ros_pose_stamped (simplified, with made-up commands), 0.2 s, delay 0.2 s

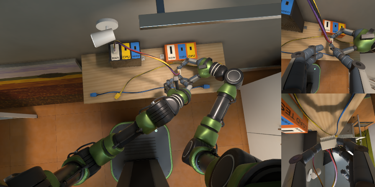R 442 -229 958, 1 83 -55, -100 -2 -5, 29, tips 0 -24 145, 12 28 147, -12 16 145. L 380 -190 1045, 58 -14 -80, -2 -99 15, 25, tips 0 22 146, 12 -20 147, -12 -20 147. Base. Camera 229 -20 1952, 13 -1 -99, -9 -100 0
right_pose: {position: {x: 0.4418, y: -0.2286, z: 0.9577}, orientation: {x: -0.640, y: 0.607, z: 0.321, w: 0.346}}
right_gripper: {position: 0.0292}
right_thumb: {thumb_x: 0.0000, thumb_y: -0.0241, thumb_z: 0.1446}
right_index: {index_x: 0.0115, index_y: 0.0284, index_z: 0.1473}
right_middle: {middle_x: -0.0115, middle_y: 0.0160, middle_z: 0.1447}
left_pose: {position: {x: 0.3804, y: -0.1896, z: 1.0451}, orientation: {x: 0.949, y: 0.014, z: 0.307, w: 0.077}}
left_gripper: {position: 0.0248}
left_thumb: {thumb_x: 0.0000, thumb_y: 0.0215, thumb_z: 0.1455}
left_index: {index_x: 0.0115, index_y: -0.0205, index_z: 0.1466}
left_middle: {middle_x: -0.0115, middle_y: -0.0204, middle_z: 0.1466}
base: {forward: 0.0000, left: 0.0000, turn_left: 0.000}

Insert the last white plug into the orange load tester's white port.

right_pose: {position: {x: 0.4431, y: -0.2094, z: 0.9795}, orientation: {x: -0.648, y: 0.527, z: 0.351, w: 0.423}}
right_gripper: {position: 0.0165}
right_thumb: {thumb_x: 0.0000, thumb_y: -0.0221, thumb_z: 0.1446}
right_index: {index_x: 0.0115, index_y: 0.0204, index_z: 0.1463}
right_middle: {middle_x: -0.0115, middle_y: 0.0200, middle_z: 0.1457}
left_pose: {position: {x: 0.3792, y: -0.1870, z: 1.0443}, orientation: {x: 0.950, y: 0.013, z: 0.301, w: 0.086}}
left_gripper: {position: 0.0253}
left_thumb: {thumb_x: 0.0000, thumb_y: 0.0220, thumb_z: 0.1453}
left_index: {index_x: 0.0115, index_y: -0.0208, index_z: 0.1467}
left_middle: {middle_x: -0.0115, middle_y: -0.0207, middle_z: 0.1467}
